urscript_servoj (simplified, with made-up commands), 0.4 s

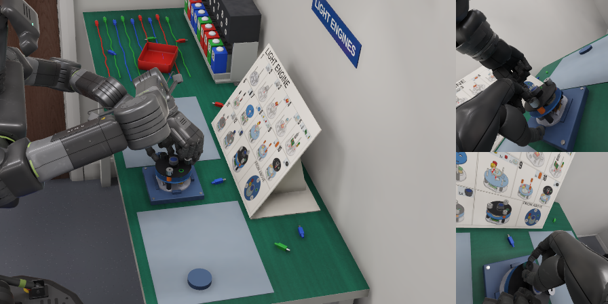R joints 124 7 -112 96 82 -92 127, 518 -22 84, 0 0 -100, 75 -66 0, 7, tips 16 31 124, 15 62 126, 7 44 63, -9 42 56, -22 41 51. L joints 53 45 -53 131 35 -46 31, 463 25 61, 36 -40 -84, -56 63 -54, 29, tips 15 -16 124, 15 -76 126, 6 -44 74, -10 -40 66, -21 -39 60. Torso joints 177. Base. Camera 163 -1469 1246, 24 76 -60, 97 -25 8
right: servoj([2.1611, 0.1243, -1.9480, 1.6744, 1.4331, -1.6060, 2.2129])
right: rq_move(237)
right: set_thumb([0.016, 0.031, 0.124])
right: set_index([0.015, 0.062, 0.126])
right: set_middle([0.007, 0.044, 0.063])
right: set_ring([-0.009, 0.042, 0.056])
right: set_little([-0.022, 0.041, 0.051])
left: servoj([0.9209, 0.7856, -0.9226, 2.2899, 0.6045, -0.8082, 0.5325])
left: rq_move(179)
left: set_thumb([0.015, -0.016, 0.124])
left: set_index([0.015, -0.076, 0.126])
left: set_middle([0.006, -0.044, 0.074])
left: set_ring([-0.010, -0.040, 0.066])
left: set_little([-0.021, -0.039, 0.060])
set_torso([0.177])
set_base([0.000, 0.000, 0.0000])

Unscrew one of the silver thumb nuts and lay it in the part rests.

right: servoj([2.0374, -0.0446, -1.8951, 1.2440, 1.7039, -1.9519, 2.7077])
right: rq_move(222)
right: set_thumb([0.016, 0.028, 0.124])
right: set_index([0.015, 0.066, 0.126])
right: set_middle([0.007, 0.044, 0.066])
right: set_ring([-0.010, 0.042, 0.058])
right: set_little([-0.021, 0.040, 0.053])
left: servoj([0.9222, 0.7816, -0.9294, 2.2827, 0.6084, -0.8125, 0.5294])
left: rq_move(182)
left: set_thumb([0.015, -0.017, 0.124])
left: set_index([0.015, -0.074, 0.125])
left: set_middle([0.006, -0.044, 0.075])
left: set_little([-0.021, -0.040, 0.059])
set_base([0.000, 0.000, -0.0001])
